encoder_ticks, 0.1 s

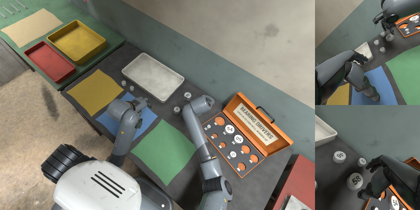R joints 44 14 -44 78 9 -78 59, 673 -30 73, 0 -1 -100, 99 -13 0, 71, tips 17 3 124, 28 91 125, 6 91 125, -13 40 66. L joints -3 -9 -16 144 -16 -105 2, 421 200 173, 0 0 -100, -100 0 0, 96, tips 17 13 122, 29 -106 123, 6 -107 125, -18 -107 121. Torso joints 659. Base. Camera 133 -75 977, 40 26 -88, 54 -84 0
2544,2211,1545,2933,2148,1157,2716,71,17,3,124,28,91,125,6,91,125,-13,40,66,2008,1951,1871,3683,1862,855,2066,96,17,13,122,29,-106,123,6,-107,125,-18,-107,121,659,0,0,2048

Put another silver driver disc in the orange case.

2545,2186,1522,2885,2132,1199,2729,73,17,2,124,27,91,125,6,91,125,-13,40,66,2009,1951,1871,3683,1862,855,2066,96,17,13,122,29,-106,123,6,-107,125,-18,-107,121,659,0,0,2048
